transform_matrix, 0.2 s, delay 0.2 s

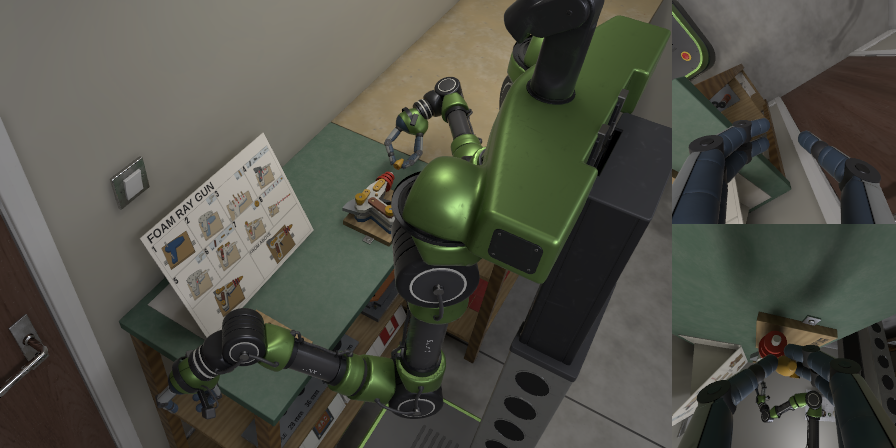R 438 -434 83, -11 77 -63, -94 -29 -18, 11, tips 0 -15 144, 12 9 145, -12 17 147. L 420 458 137, 23 11 -97, 55 80 22, 30, tips 0 24 146, 12 -24 146, -12 -23 146. Base. Camera -106 829 1281, 34 -59 -73, -85 -53 3
right matrix: 0.322 -0.941 -0.109 0.438 -0.577 -0.286 0.765 -0.434 -0.751 -0.183 -0.634 0.083; gripper: 0.011; thumb: 0.000 -0.015 0.144; index: 0.012 0.009 0.145; middle: -0.012 0.017 0.147
left matrix: -0.802 0.550 0.232 0.420 0.584 0.804 0.111 0.458 -0.125 0.224 -0.966 0.137; gripper: 0.030; thumb: 0.000 0.024 0.146; index: 0.012 -0.024 0.146; middle: -0.012 -0.023 0.146
base: 0.000 0.000 0.000

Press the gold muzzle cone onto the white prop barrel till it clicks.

right matrix: 0.275 -0.956 -0.103 0.441 -0.513 -0.236 0.825 -0.444 -0.814 -0.174 -0.555 0.069; gripper: 0.000; thumb: 0.000 -0.009 0.143; index: 0.012 0.007 0.145; middle: -0.012 0.008 0.144
left matrix: -0.803 0.550 0.231 0.420 0.583 0.805 0.110 0.458 -0.125 0.223 -0.967 0.137; index: 0.012 -0.024 0.147
